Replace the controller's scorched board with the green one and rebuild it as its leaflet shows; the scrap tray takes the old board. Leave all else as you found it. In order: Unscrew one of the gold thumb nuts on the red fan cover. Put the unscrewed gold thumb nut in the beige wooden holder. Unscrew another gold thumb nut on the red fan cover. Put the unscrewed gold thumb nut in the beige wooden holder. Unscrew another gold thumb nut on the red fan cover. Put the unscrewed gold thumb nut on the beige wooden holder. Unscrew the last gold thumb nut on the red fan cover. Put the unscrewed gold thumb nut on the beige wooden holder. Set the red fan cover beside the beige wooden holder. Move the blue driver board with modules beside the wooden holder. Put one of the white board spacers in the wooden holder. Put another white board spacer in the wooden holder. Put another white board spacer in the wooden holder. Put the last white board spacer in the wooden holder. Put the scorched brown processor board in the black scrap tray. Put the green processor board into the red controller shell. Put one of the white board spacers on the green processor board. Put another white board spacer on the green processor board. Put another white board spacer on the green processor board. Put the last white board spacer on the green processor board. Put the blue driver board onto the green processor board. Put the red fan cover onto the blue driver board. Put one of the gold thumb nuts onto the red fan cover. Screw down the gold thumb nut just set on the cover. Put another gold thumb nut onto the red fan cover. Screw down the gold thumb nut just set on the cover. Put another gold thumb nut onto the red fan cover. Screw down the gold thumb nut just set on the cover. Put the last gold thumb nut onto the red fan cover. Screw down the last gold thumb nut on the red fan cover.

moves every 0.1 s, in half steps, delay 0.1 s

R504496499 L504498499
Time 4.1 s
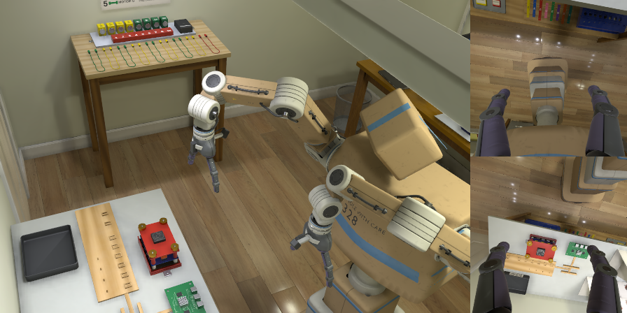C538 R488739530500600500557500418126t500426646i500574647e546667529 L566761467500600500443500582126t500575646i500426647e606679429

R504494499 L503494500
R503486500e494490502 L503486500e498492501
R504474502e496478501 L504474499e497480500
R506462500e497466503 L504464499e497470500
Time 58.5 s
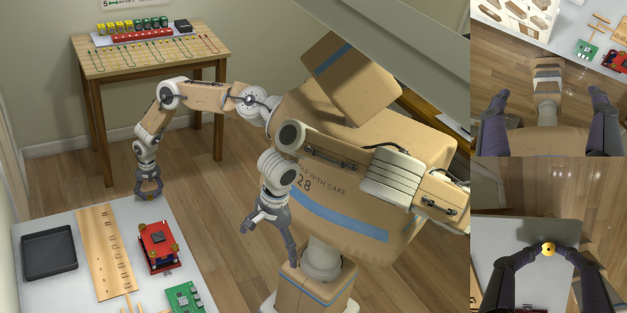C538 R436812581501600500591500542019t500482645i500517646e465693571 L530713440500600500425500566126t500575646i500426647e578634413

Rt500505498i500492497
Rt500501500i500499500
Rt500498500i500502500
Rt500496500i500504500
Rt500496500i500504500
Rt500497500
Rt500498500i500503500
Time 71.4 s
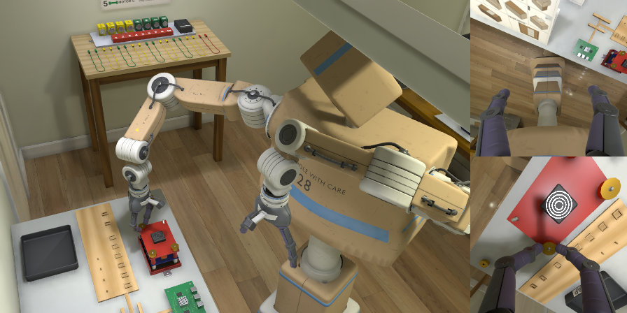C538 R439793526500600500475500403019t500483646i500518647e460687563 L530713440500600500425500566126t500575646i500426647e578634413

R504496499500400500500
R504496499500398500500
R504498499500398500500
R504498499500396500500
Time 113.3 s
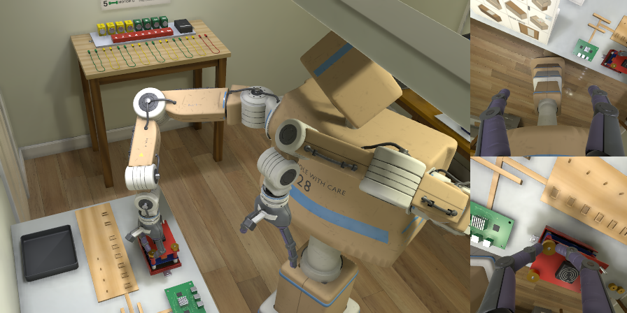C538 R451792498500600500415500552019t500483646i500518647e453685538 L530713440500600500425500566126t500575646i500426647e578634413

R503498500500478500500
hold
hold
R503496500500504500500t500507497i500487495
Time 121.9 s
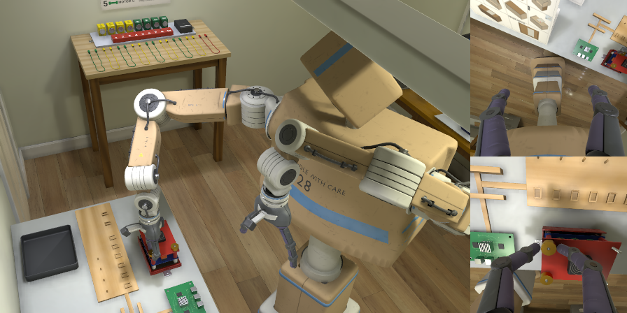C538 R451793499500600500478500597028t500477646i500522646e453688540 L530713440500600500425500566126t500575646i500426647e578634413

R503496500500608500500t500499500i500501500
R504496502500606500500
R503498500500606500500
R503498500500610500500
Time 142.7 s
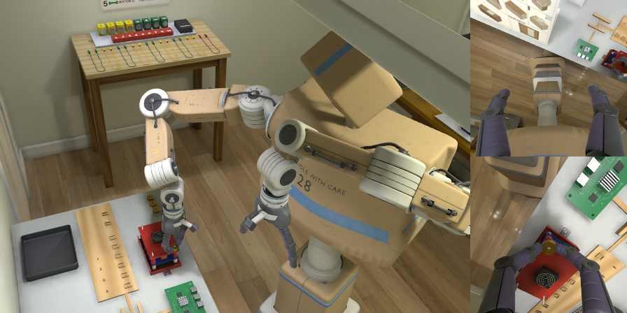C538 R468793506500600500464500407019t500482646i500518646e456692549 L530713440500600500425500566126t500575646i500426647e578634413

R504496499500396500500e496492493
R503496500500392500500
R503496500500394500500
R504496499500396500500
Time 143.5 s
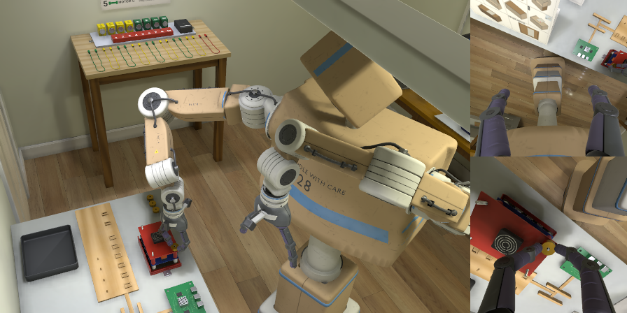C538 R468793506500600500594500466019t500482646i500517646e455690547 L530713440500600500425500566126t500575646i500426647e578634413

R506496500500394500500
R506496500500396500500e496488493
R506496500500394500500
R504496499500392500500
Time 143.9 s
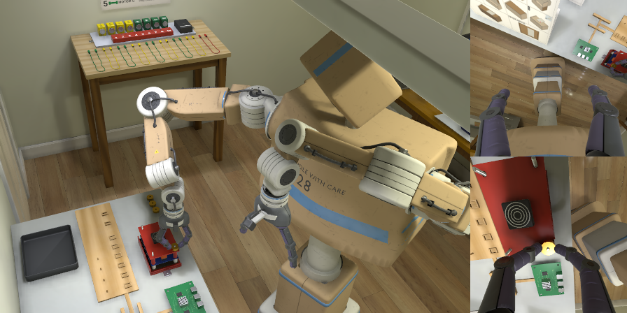C538 R468793506500600500590500543019t500482646i500517646e454689546 L530713440500600500425500566126t500575646i500426647e578634413

R506496500500394500500
R506496500500394500500
R506496500500396500500
R506496500500392500500
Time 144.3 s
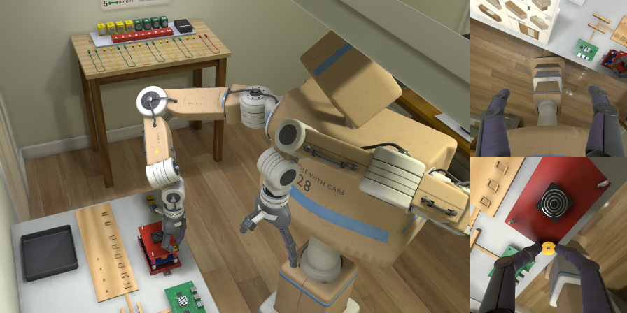C538 R467793506499600500532500595019t500482646i500517646e454688546 L530713440500600500425500566126t500575646i500426647e578634413

R506496500502394499500e498494491
R506496500502394499500
R506496500500396500500
R507496502500394500500
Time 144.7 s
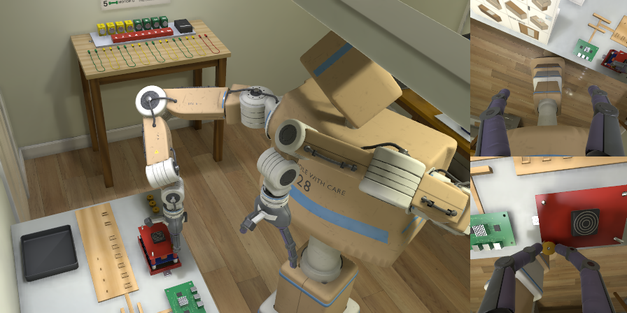C538 R467793506500600500454500589019t500482646i500518646e454687545 L530713440500600500425500566126t500575646i500426647e578634413

R507496502500394500500
R507498502502396499500
R507496502502402499500
R505496503500438500500
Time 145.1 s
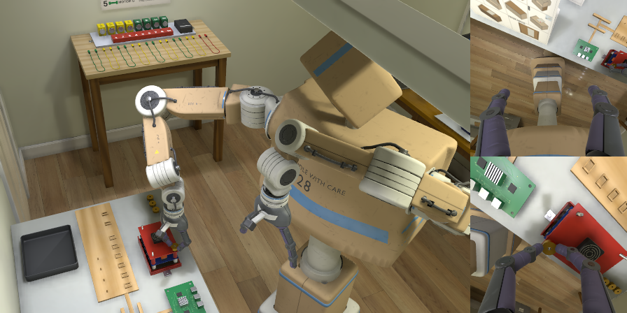C538 R468793506500600500405500531019t500483646i500519646e454686544 L530713440500600500425500566126t500575646i500426647e578634413

hold
hold
R504496502502500499500
hold
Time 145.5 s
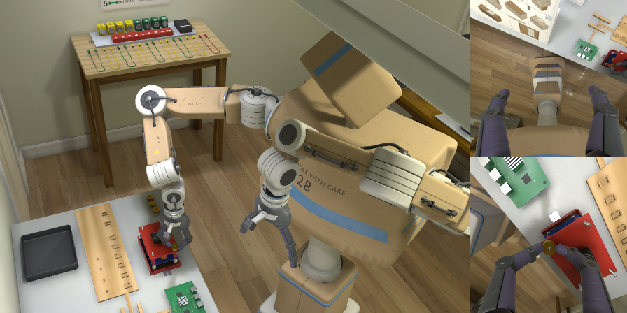C538 R468793506500600500402500521019t500483646i500519646e454686544 L530713440500600500425500566126t500575646i500426647e578634413

hold
R505498503500506500500t500508497i500487496
R505498503500516500500t500503499i500496499
R504496502500548500500t500499500i500501500
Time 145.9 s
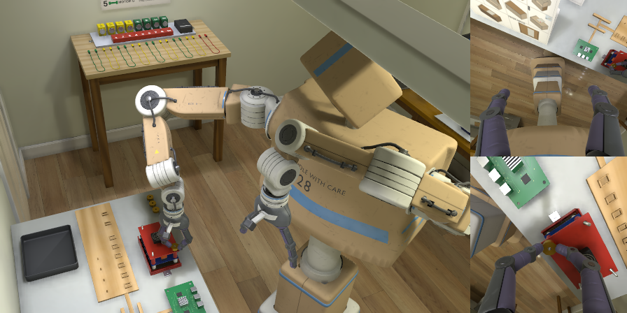C538 R468793506500600500404500526019t500483646i500519647e454687544 L530713440500600500425500566126t500575646i500426647e578634413

R504496502500584500500t500496500i500503500
R504498502500602500500t500495500i500504500
R504498502500604500500
R503496500500604500500t500497500i500501500
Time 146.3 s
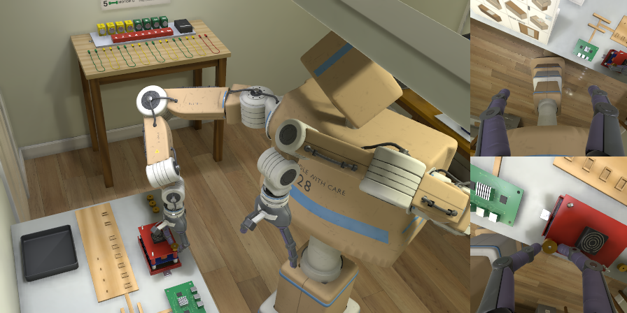C538 R468793506500600500443501582028t500479646i500523647e454688546 L530713440500600500425500566126t500575646i500426647e578634413

R503496500501602502500t500498500e499500498
R502498499501602502500
R502498499500604500500t500499500
R503496500500600500500
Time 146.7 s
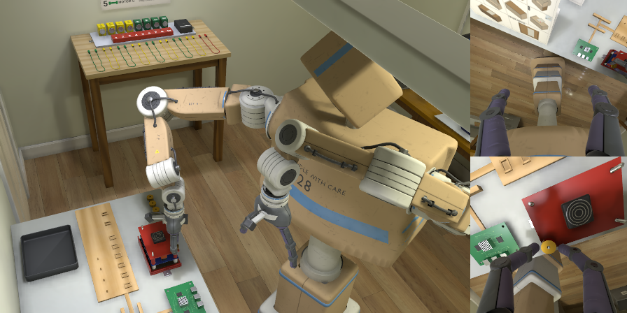C538 R468793506500600500518500598030t500477646i500524647e454689546 L530713440500600500425500566126t500575646i500426647e578634413

R503496503500600500500
R503496500500602500500
R503498500500602500500e502504496
R503498500501604502500
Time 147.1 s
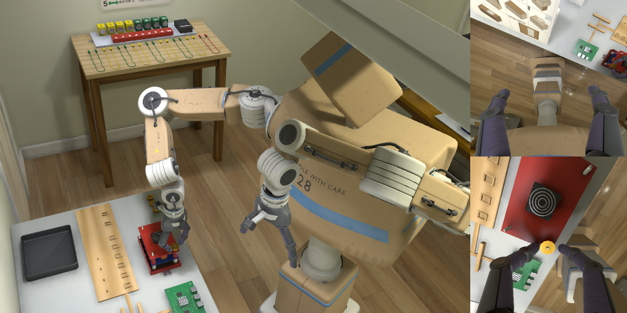C538 R468793506500600500582500558031t500476646i500524647e455690547 L530713440500600500425500566126t500575646i500426647e578634413

R503496500501602502500
R503496500500602500500
R503496500500602500500
R503498500500602500500e500502500
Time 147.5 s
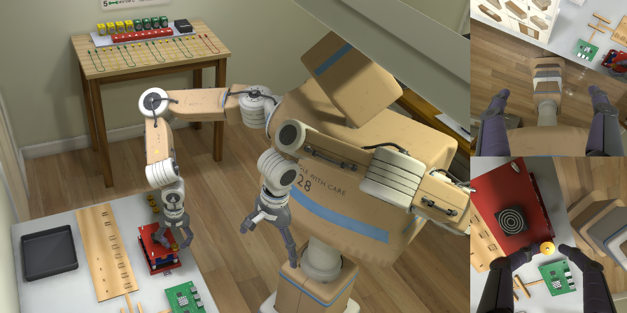C538 R468793506500600500599500485031t500476646i500524647e455691548 L530713440500600500425500566126t500575646i500426647e578634413

R503496500500602500500
R504496499500602500500
R503496500500604500500
R503498500500602500500
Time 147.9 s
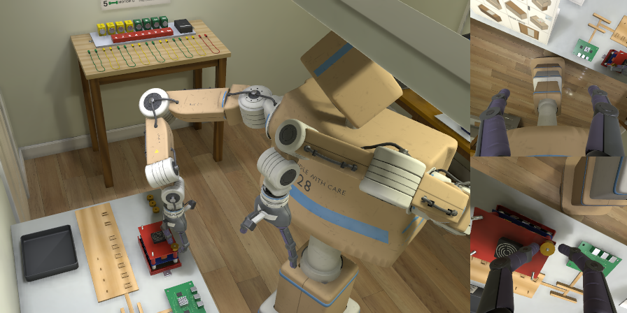C538 R468793506500600500559500419031t500476646i500524647e456692549 L530713440500600500425500566126t500575646i500426647e578634413

R503498500500602500500e500500500
R503496500500602500500
R503496500500602500500
R504498502501602502500
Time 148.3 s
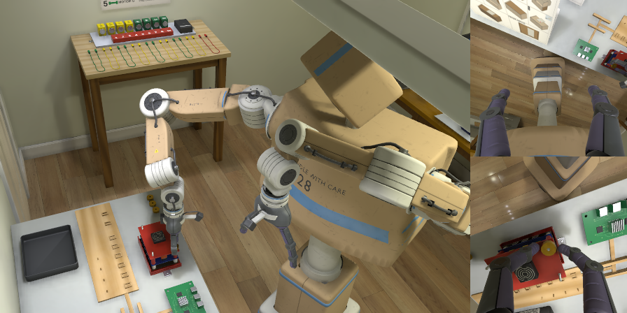C538 R468793506501600500485500401031t500476646i500524647e456693549 L530713440500600500425500566126t500575646i500426647e578634413

R503496500501602502500
R503496500500604500500
R503496500498594501500e500498500
R503498500500558500500
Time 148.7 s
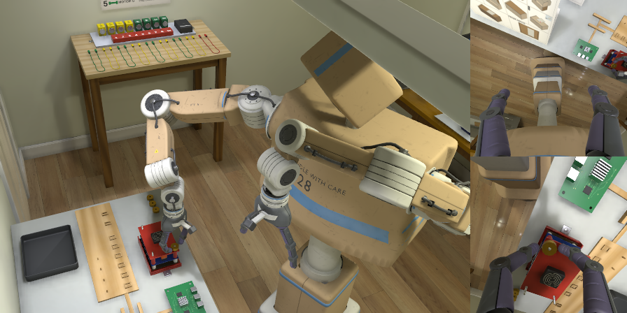C538 R468793506500600500422500438031t500476646i500524647e456694550 L530713440500600500425500566126t500575646i500426647e578634413

hold
hold
R503496500498500501500
hold
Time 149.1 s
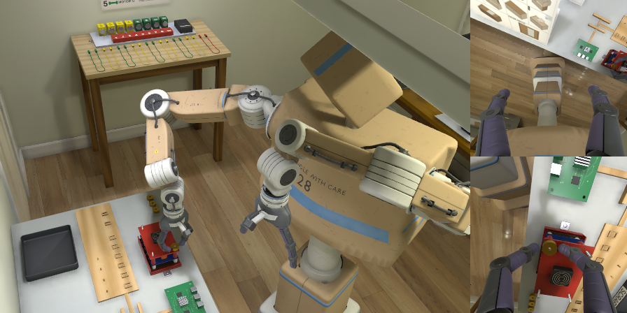C538 R468793506500600500416500445031t500476646i500524647e456693550 L530713440500600500425500566126t500575646i500426647e578634413

hold
Rt500504500i500495500
hold
Rt500504500i500494500
Rt500504500i500499499
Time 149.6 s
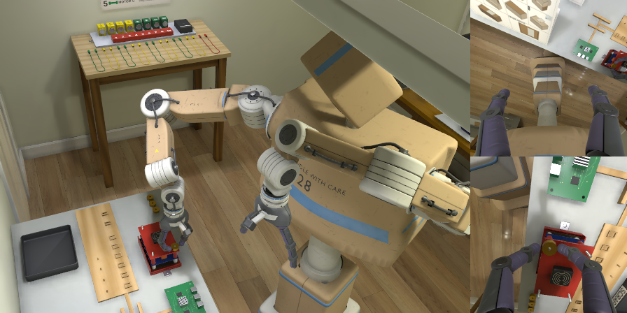C538 R468793506500600500416500445024t500480646i500521647e456693550 L530713440500600500425500566126t500575646i500426647e578634413

Rt500504500i500500499
Rt500504500
Rt500502499i500492498
Rt500505498i500485496
R503496500500492500500t500509496i500480493
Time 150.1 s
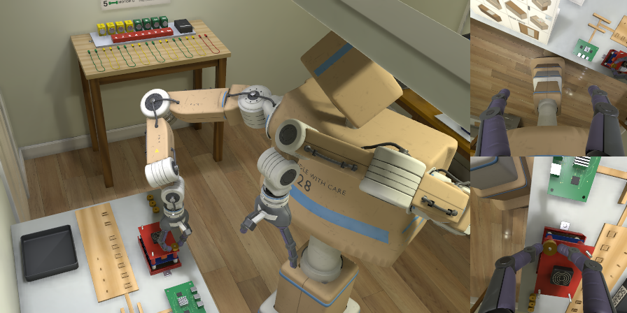C538 R468793506500600500416500445021t500483646i500520647e456693550 L530713440500600500425500566126t500575646i500426647e578634413

R504496499500454500500i500482494
R506496500500414500500t500510496
R504496502500394500500
R504496502500390500500
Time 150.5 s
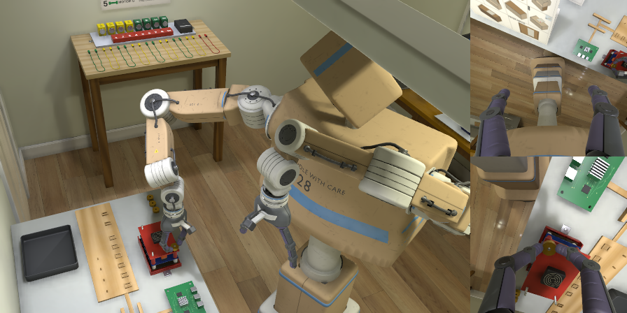C538 R468793506500600500447500415019t500483646i500519646e456693550 L530713440500600500425500566126t500575646i500426647e578634413

R504496499501390502500
R504496499501392502500e495492491
R504496499500390500500
R504496499500390500500
